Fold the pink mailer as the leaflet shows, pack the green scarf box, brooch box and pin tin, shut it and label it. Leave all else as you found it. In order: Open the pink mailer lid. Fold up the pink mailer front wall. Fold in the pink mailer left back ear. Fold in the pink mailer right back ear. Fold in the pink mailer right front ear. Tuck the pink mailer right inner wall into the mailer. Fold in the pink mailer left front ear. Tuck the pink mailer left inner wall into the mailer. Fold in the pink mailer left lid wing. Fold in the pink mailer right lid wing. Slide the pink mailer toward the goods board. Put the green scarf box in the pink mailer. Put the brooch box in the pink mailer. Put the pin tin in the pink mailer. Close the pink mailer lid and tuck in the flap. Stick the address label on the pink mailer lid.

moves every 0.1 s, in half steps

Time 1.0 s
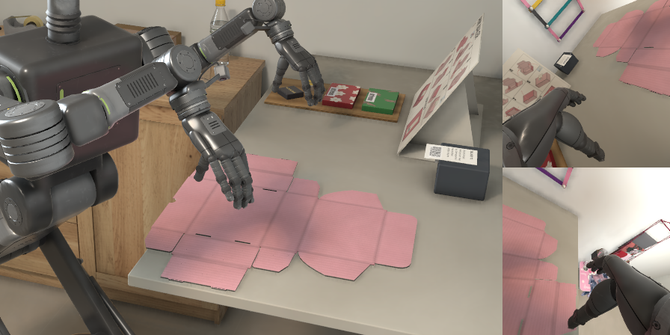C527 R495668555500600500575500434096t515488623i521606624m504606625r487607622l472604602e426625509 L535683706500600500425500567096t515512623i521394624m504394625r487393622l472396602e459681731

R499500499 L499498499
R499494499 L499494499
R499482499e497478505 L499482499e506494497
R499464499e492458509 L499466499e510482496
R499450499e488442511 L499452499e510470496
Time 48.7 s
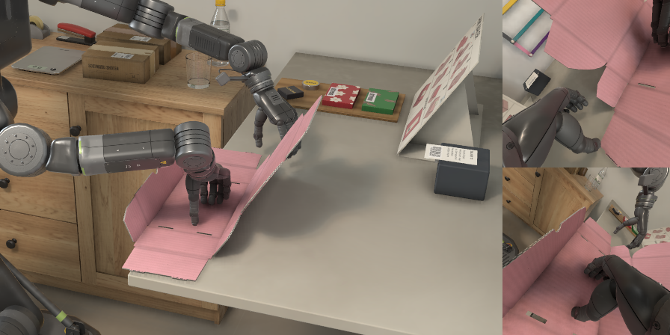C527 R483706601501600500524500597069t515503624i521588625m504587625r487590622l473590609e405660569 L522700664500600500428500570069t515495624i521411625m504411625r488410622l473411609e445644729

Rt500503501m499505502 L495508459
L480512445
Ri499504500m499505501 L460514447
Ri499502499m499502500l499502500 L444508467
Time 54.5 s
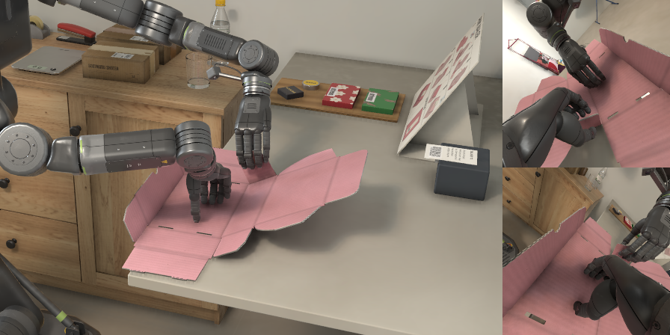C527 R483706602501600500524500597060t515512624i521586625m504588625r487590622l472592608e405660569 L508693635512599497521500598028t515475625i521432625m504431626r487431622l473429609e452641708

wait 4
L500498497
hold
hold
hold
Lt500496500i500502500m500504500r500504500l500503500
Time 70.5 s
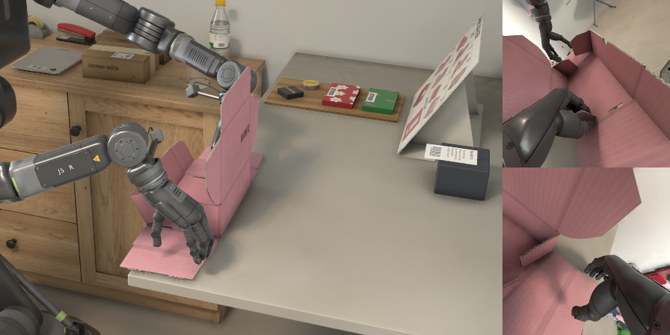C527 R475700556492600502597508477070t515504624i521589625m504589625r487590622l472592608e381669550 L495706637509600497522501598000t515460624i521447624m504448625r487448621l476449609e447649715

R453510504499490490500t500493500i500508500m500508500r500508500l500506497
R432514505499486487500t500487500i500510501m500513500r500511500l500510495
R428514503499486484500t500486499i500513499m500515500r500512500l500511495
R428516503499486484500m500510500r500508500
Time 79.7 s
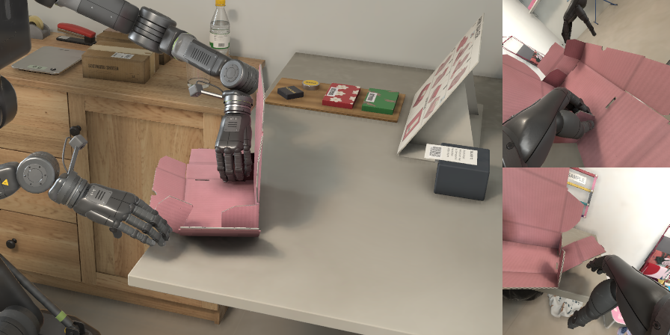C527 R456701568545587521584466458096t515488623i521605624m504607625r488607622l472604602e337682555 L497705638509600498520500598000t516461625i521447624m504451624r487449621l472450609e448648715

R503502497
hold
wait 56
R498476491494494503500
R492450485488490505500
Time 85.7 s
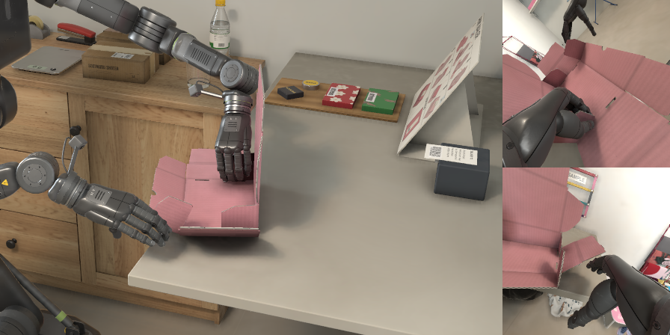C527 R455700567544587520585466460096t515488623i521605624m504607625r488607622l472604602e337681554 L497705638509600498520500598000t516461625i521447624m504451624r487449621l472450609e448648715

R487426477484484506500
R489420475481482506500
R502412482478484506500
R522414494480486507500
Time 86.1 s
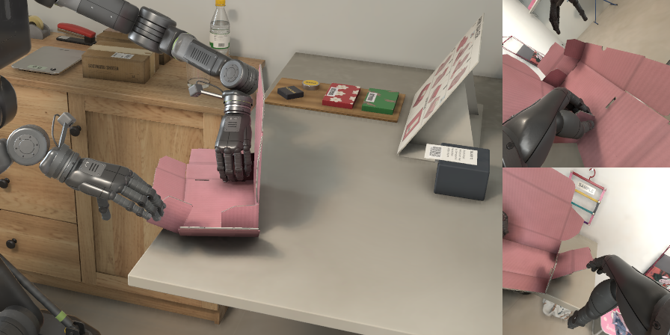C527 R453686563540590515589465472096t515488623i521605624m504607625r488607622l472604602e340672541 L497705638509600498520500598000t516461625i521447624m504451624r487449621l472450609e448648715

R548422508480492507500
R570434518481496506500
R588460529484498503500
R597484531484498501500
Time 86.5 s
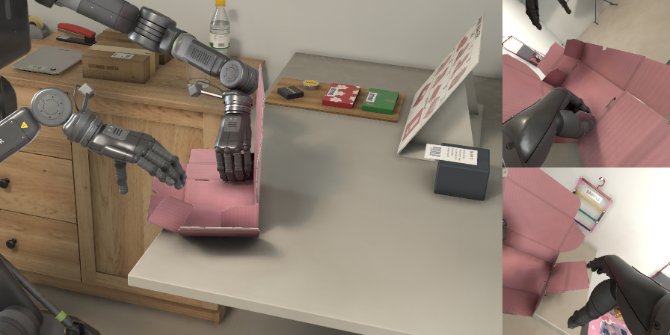C527 R464671566536593503592465481096t515488623i521605624m504607625r488607622l472604602e360670539 L497705638509600498520500598000t516461625i521447624m504451624r487449621l472450609e448648715

R599510530487498498500
R596524527490500498500
R594530524492500497500
R587528519492500497500
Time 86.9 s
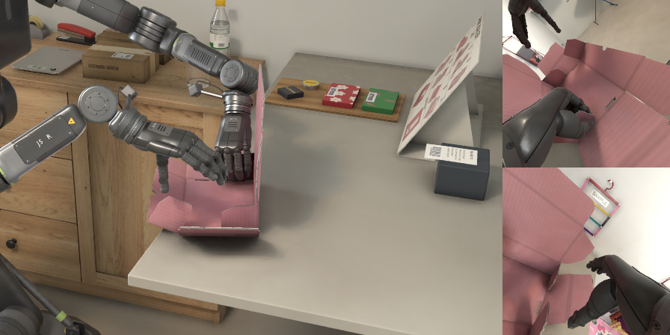C527 R483674571536593496592464485096t515488623i521605624m504607625r488607622l472604602e377670548 L497705638508600498520500598000t516461625i521447624m504451624r487449621l472450609e448648715

R576520510
R564510499
R556502493
R550502493
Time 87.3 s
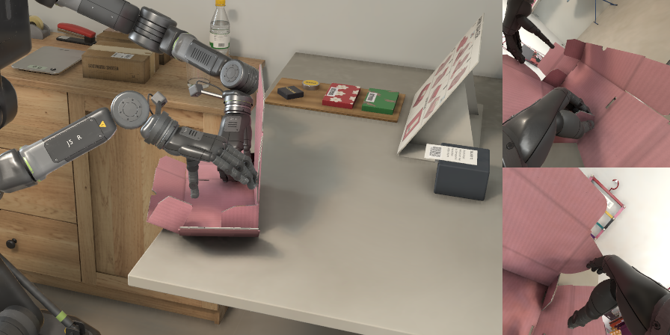C527 R496676572537593494592463486096t515488623i521605624m504607625r488607622l472604602e386668553 L497705638508600498520500598000t516461625i521447624m504451624r487449621l472450609e448648715

R547504496i500501500
R547508498
R548512503
R545512503i500503499
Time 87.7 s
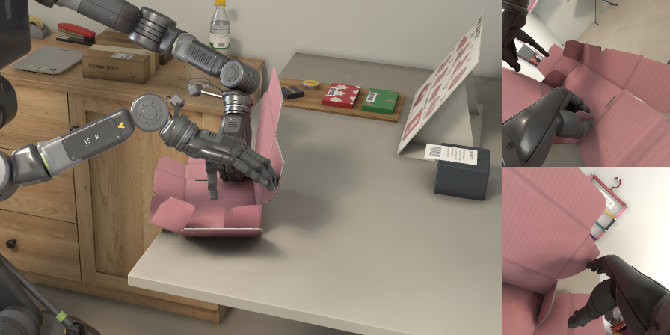C527 R504677572537593494591462486096t515488623i521604625m504607625r488607622l472604602e392665557 L497705637508600498520500598000t516461625i521446625m504451624r487449621l472450609e448648715

R531510502
Ri500503499
hold
hold
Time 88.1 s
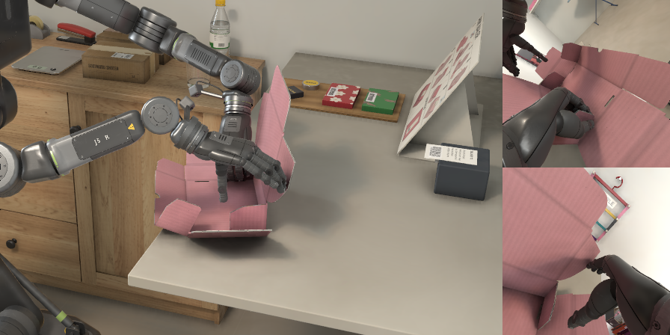C527 R508678573538592494591462486096t515488623i521605625m504607625r488607622l472604602e395664558 L497705637508600498520500598000t516461625i521445625m504451624r487449621l472450609e448648715

Ri501503499
R495496497501500504500i501504499
R480488496501500507500
R469478493502502514500
R464478489503506519500e500486479
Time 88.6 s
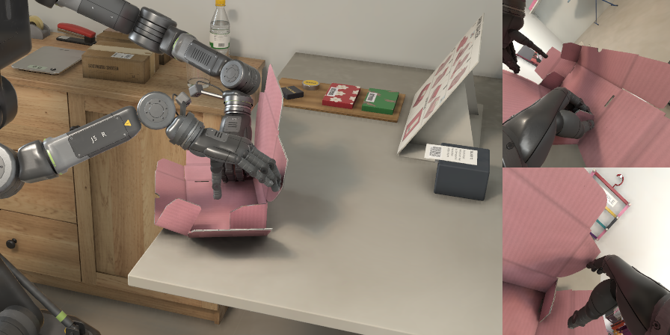C527 R505677572535594495592465485096t515488623i521605624m504607625r488607622l472604602e394664557 L497705637508600498520501598000t516460625i521445625m504451624r487449621l472450609e447648715

R464478481504510523500
R467486476506516524500
R476492476506514522500i500501500
Ri500499500
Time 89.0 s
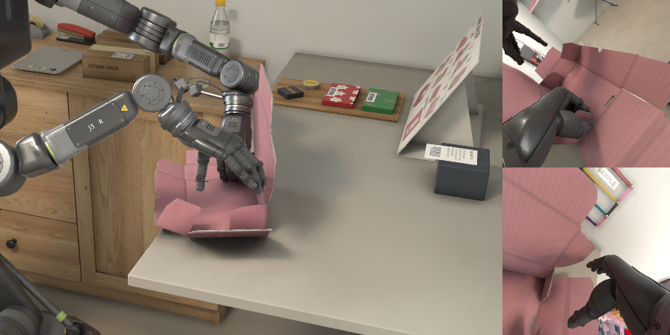C527 R497673568519598496595481476096t515488623i521607624m504607625r488607622l472604602e395661554 L497705637508600498520500598000t516460625i521445625m504451624r487449621l472450609e448648715

hold
hold
hold
hold
R501500499
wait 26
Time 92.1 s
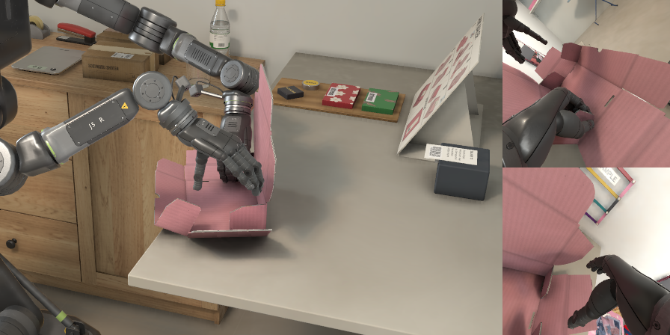C527 R497673568517598496595482475096t515488623i521606624m504607625r488607622l472604602e396660554 L497705637508600498520500598000t516460625i521445625m504451624r487449621l472450609e448648715

R522500483502500509500
R546504470503500519500
R566516465506496527500
R567534475507492529500
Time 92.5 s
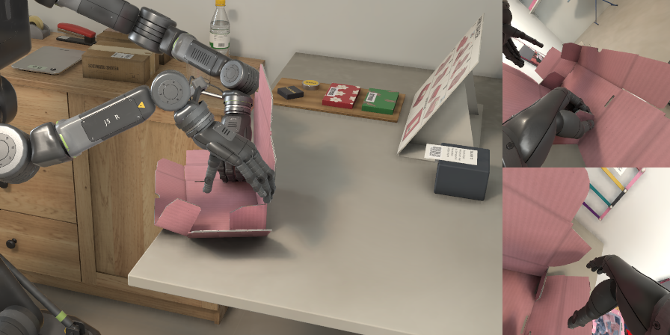C527 R503674563507600498597493476096t515488623i521606624m504607625r488607622l472604602e403653556 L497705637508600498520500598000t516460625i521445625m504451624r487449621l472450609e448648715

R549552489505492520500
R526564499502494511500
R505570503
R494566503
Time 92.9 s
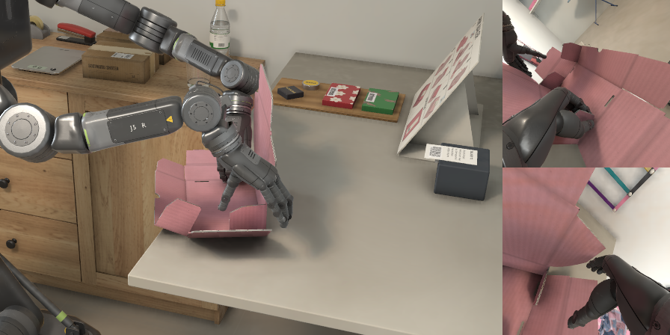C527 R509685563496600501598504480096t515488623i521606624m504607625r488607622l472604602e410648562 L497705637508600498520500598000t516460625i521445625m504451624r487449621l472450609e448648715

R477548502500502500500
R463522498500504500500
R449506494500508500500
R442500495500512500500r500499500
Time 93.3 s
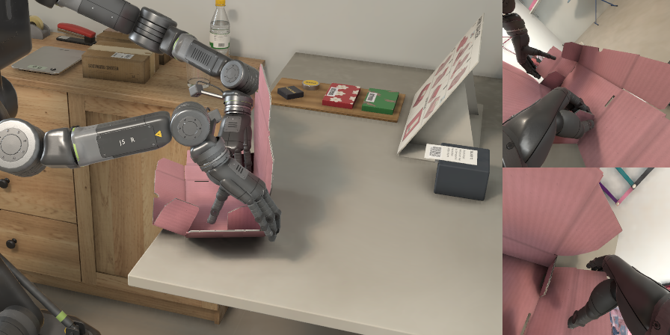C527 R503691563497600501597503477096t515488623i521606624m504607625r488608621l472604602e404655559 L497705637508600498520501598000t516460624i521445625m504450624r487449621l472450609e448648715

R438502497500514500500
R439500498500514500500
R439502501501514501500r500498501
R440502505501514501500
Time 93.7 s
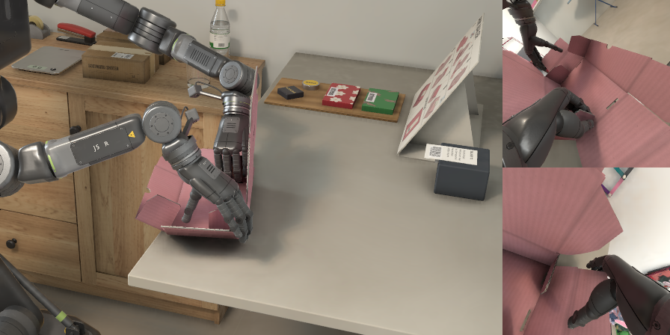C527 R490691562497600501595503468096t515488623i521606624m504607625r488608621l472604602e394663555 L496706636508600497521501598000t516459624i521446625m504449625r487449621l472450609e447648715

R442502507501514501500r500497501e457524482
R450502507501512501500l500501500
R470502505
R489502502
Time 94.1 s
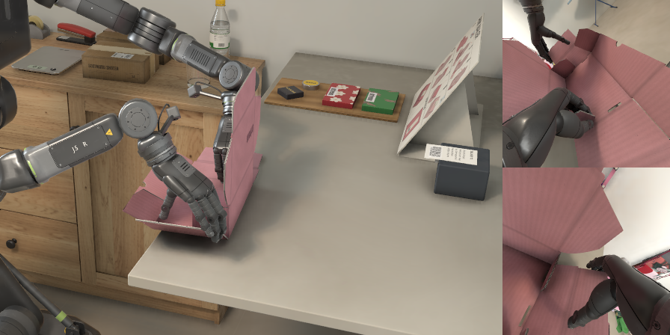C527 R480691563498600502592503461096t515488623i521606624m504607625r487607621l471604603e387667552 L496706636508600497521501598000t515459624i521446624m504448625r487448621l472450609e447648715

R501502501499500501500l501501499
hold
Rl501502499
Rl501503498
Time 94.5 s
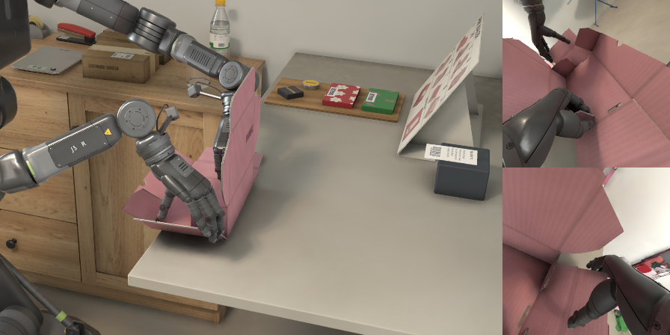C527 R480691563498600501592503460096t515488623i521606624m504607625r487606622l472603603e387667552 L496706636508600497521501598000t515460624i521447624m504448625r487448621l472450609e447648715

Rl501504498
hold
hold
hold
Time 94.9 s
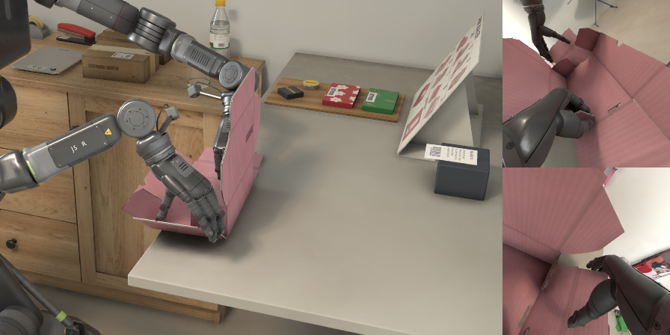C527 R480691563497600501592503461096t515488623i521606624m504607625r487606622l472606601e387667552 L496706636508600497521501598000t515459624i521447624m504448625r487448621l472450609e447648715

Rr500501500
Rl500499501
hold
hold
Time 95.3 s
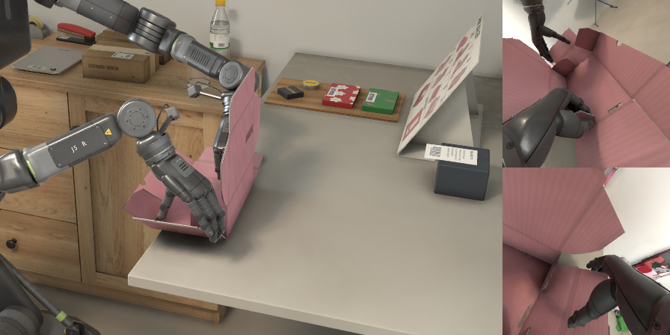C527 R480691563497600501592503461096t515488623i521606624m504607625r487607622l472606601e387667552 L496706636508600497521501598000t515459624i521447624m504448625r487448621l472450609e447648715

Rl500498501
hold
hold
hold
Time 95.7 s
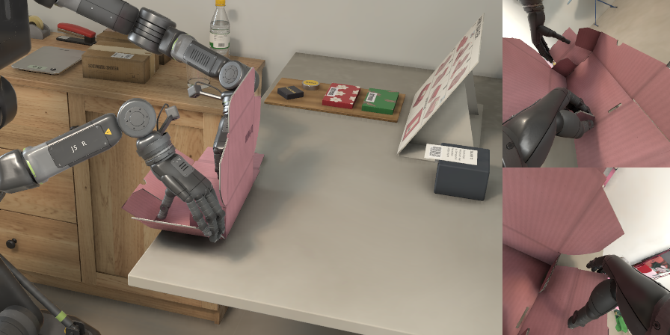C527 R480691563497600501592503461096t515488623i521606624m504607625r487607622l472602603e387667552 L496706636508600497521501598000t515460624i521447624m504448625r487448621l472449609e447648715

Rl500502499
hold
Rl500503498
hold
hold
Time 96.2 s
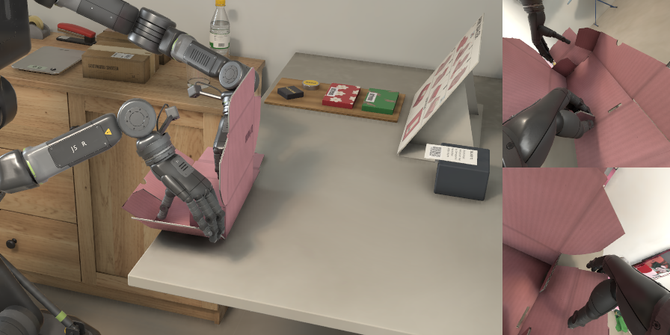C527 R480691563497600501592503461096t515488623i521606624m504607625r487607622l472604603e387667552 L496706636508600497521501598000t515460624i521447624m504448625r487448621l472449609e447648715

Rl500502499
hold
Rl500503498
Rl500501499
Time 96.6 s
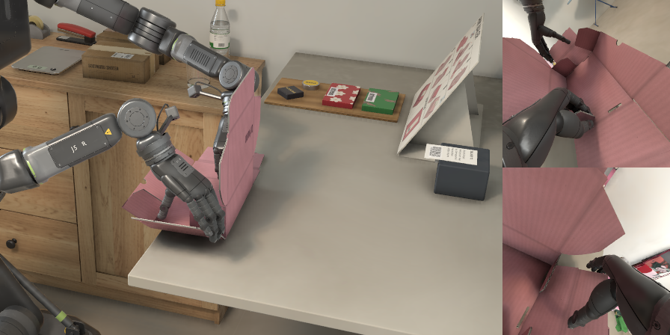C527 R480691563497600501592503461096t515488623i521606624m504607625r487607622l472605602e387667552 L496706636508600497521501598000t515460624i521447624m504448625r487448621l472449609e447648715

Rl500499500
hold
hold
Rl500503499
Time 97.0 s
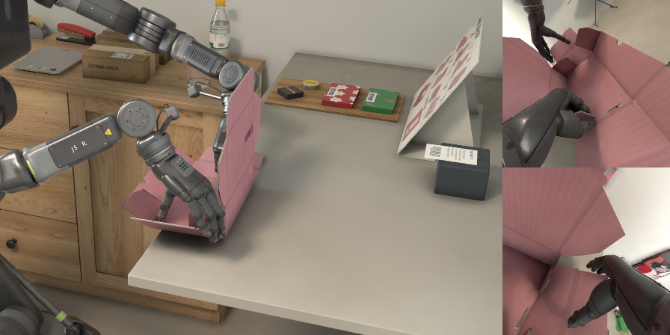C527 R480691563497600501592503461096t515488623i521606624m504607625r487607622l472602604e387667552 L496706636508600497521501598000t515460624i521447624m504448625r487448621l472449609e447648715

hold
Rl500504498
Rl500501499
hold
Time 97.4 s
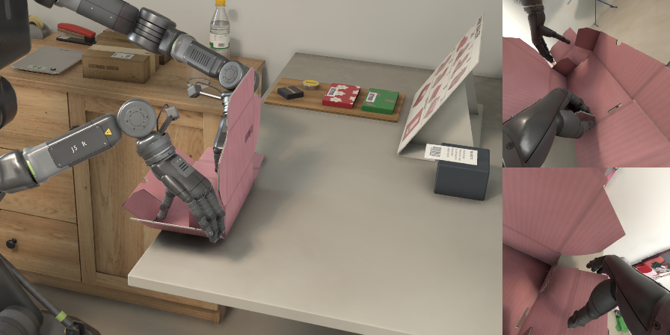C527 R480691563497600501592503461096t515488623i521606624m504607625r487607622l472605601e387667552 L496706636508600497521501598000t515460624i521447624m504448625r487448621l472449609e447648715

Rl500499501
hold
Rl499502499
hold
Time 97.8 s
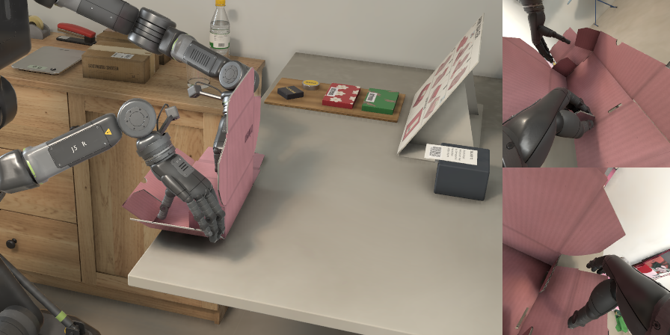C527 R480691563497600501592503461096t515488623i521606624m504607625r487607622l472604602e387667552 L496706636508600497521501598000t515460624i521447624m504448625r487448621l472449609e447648715

hold
hold
hold
hold
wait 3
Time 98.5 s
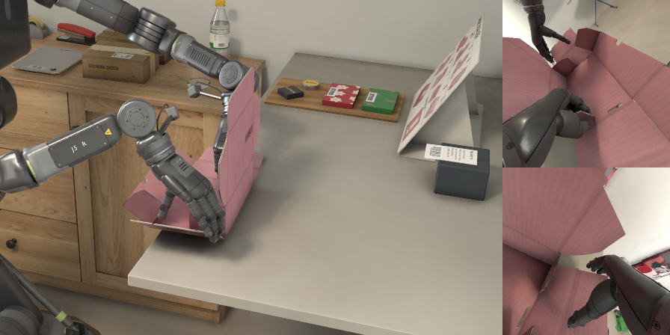C527 R480691563497600501592503461096t515488623i521606624m504607625r487607622l471605602e387667552 L496706636508600497521501598000t515460624i521447624m504448625r487448621l472449609e447648715

hold
hold
hold
hold
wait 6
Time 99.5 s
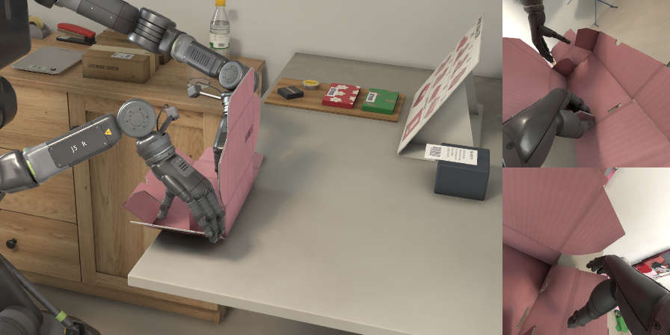C527 R480691563497600501592503461096t515488623i521606624m504607625r487607622l471605602e387667552 L496706636508600497521501598000t515460624i521447624m504448625r487448621l472449609e447648715

R509478495
R508452491499498499500
R489430488496494493500
R458430489495488488500
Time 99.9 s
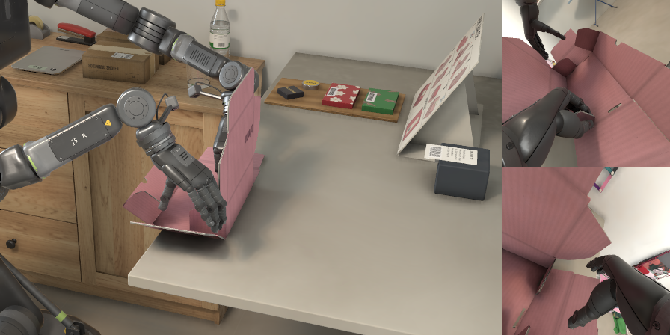C527 R480684562499600500593501462096t515488623i521606624m504607625r487607622l471605602e388665550 L496706636508600497521501598000t515460624i521447624m504448625r487448621l472449609e447648715

R426454502496480487500
R406484515498474491500
R397504523500472494500
R397508525500470497500
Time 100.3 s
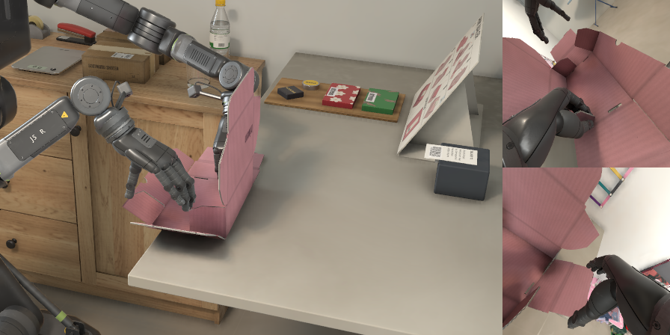C527 R463678563507600499597493477096t515488623i521606624m504607625r487607622l471605602e372668542 L496706636508600497521501598000t515460624i521447624m504448625r487448621l472449609e447648715

R398510527500470497500
R402514531500472497500
R406524539499472496500e394492471
R415534549500474494500
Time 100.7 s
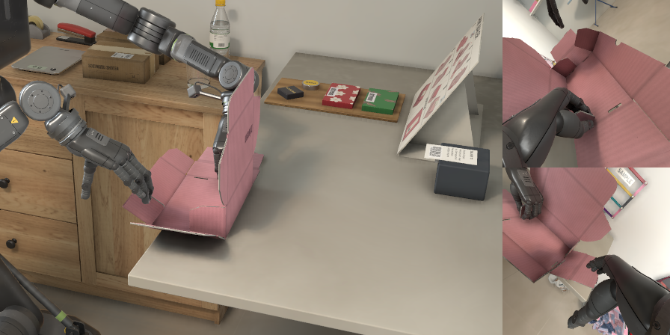C527 R443680569511599499599489496096t515488623i521606624m504607625r487607622l471605602e352668536 L496706636508600497521501598000t515460624i521447624m504448625r487448621l472449609e447649715

R427546560500478494500
R442554568502482496500
R452560572500482494500
R458564576502482493500
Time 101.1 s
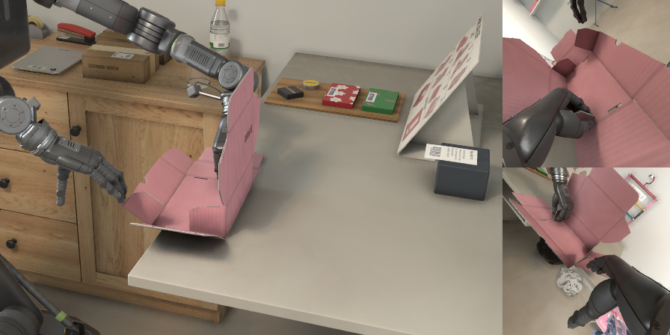C527 R430690582515599501598485510096t515488623i521606624m504607625r487607622l471605602e336670538 L496706636508600497521501598000t515460624i521447624m504448625r487448621l472449609e447649715

R458566576502484493500
R462568574502486493500
R475574571502490493500
R494582565502494493500
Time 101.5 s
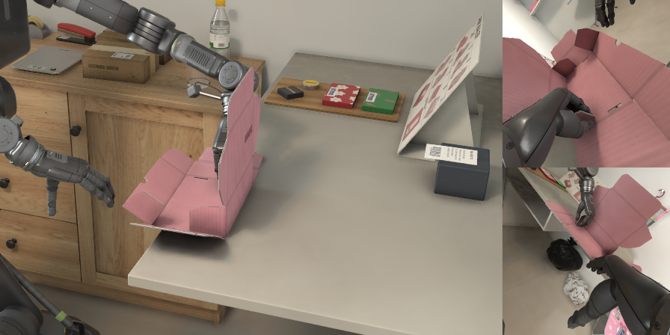C527 R422703596520598504596479519096t515488623i521606624m504607625r487607622l471605602e325674546 L496706636508600497521501598000t515460624i521447624m504448625r487448621l472449609e447649715

R514586555500498492500
R530586546500500492500
R547566525
R558538507501500499500
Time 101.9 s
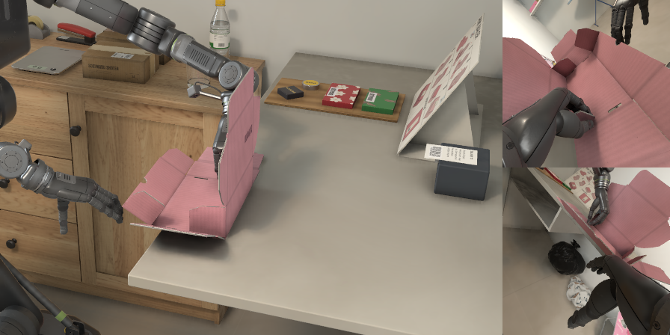C527 R426719605525597505595475520096t515488623i521606624m504607625r487607622l471605602e324681558 L496706636508600497521501598000t515460624i521447624m504448625r487448621l472449609e447649714

R555498496
R540470494500500506500
R530450492498500513500
R527444492496500520500
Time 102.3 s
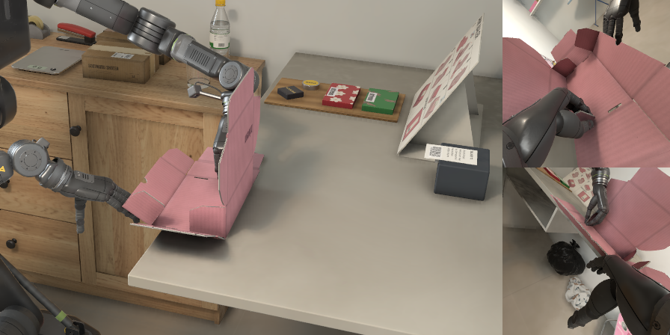C527 R434716604522597504595478520096t515488623i521606624m504607625r487607622l471605602e334682557 L496706636508600497521501598000t515460624i521447624m504448625r487448621l472449609e447649714

R532446490496500528500
R536448489494500532500
R542456487494500529500
R545466487494500524500
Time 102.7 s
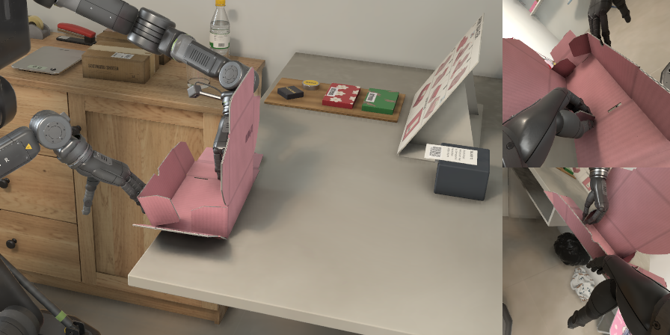C527 R438707602506600501598494520096t515488623i521606624m504606626r487606622l471605602e352682556 L496706636508600497521501598000t515459624i521447624m504448625r487448621l472449609e447649715

R533480492498500515500r500501499
R516492497498500507500
hold
Rm500501499
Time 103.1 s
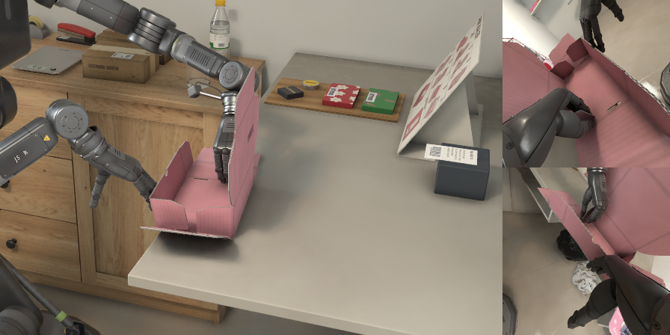C527 R442703601497600499598503520096t515488623i521606624m504606626r487607621l471605602e359681556 L496706636508600497521502598000t515459624i521446624m504448625r487448621l472450609e447649715

hold
Rr500500501
hold
R507500502
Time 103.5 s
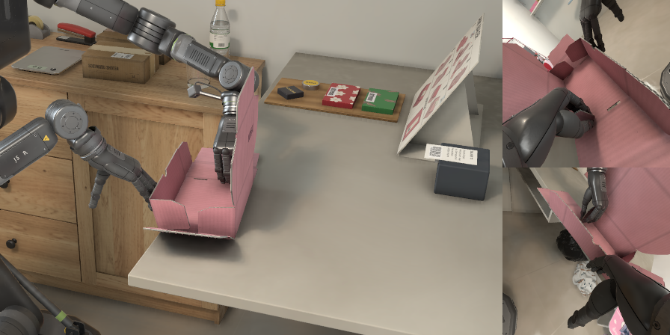C527 R442703601497600499598503520096t515488623i521606624m504606625r487607622l471605602e359681556 L496706636508600497520502598000t515459624i521446625m504448625r487449621l472450609e447649715

hold
Rm500502500
hold
hold
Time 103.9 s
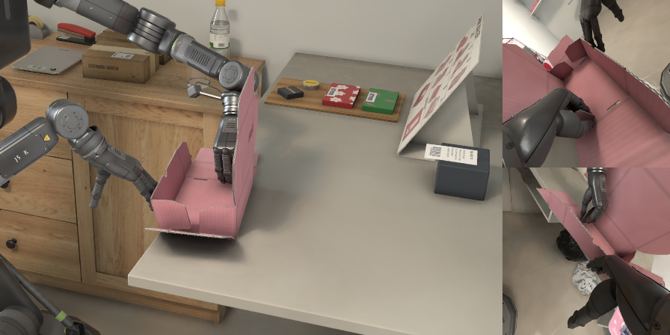C527 R443703601497600499598503520096t515488623i521606624m504607625r488607622l471605602e359681556 L496706636508600497520502598000t515459624i521446625m504448625r487449621l472450609e447649715

Rm499501500
hold
hold
hold
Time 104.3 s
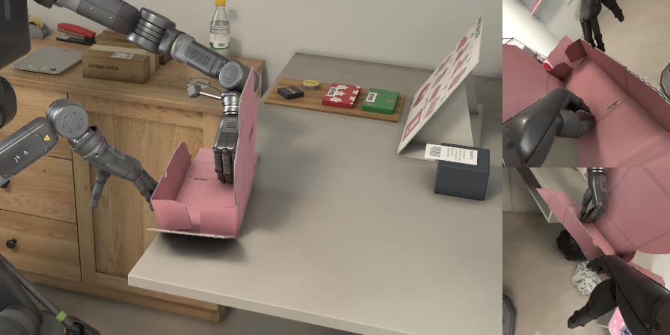C527 R443703601497600499598503520096t515488623i521606624m504607625r488607622l471605602e359681556 L496706636508600497520502598000t515459624i521446625m504448625r487449621l472450609e447649715

hold
hold
Rm501500500
hold
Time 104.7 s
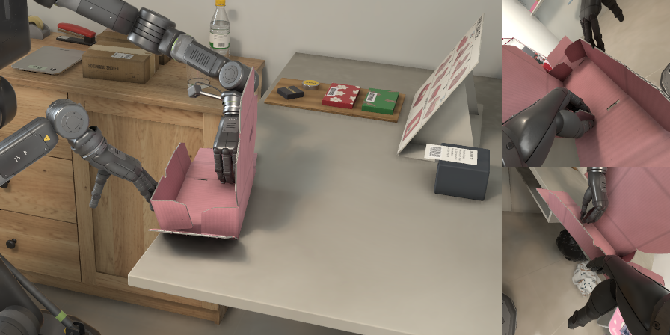C527 R443703601497600499598503520096t515488623i521606624m504607625r488607622l471605602e359681556 L496706636508600497520502598000t515459624i521446625m504448625r487449621l472450609e447649715

hold
hold
hold
Rm499500499
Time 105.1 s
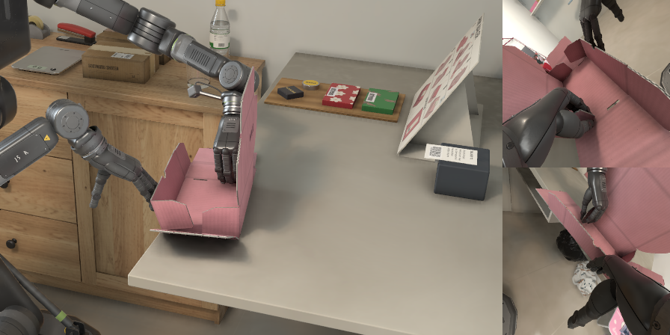C527 R443703601497600499598503520096t515488623i521606624m504606626r488607622l471605602e359681556 L496706636508600497520502598000t515459624i521446625m504448625r487449621l472450609e447649715

hold
hold
hold
Rm500502500
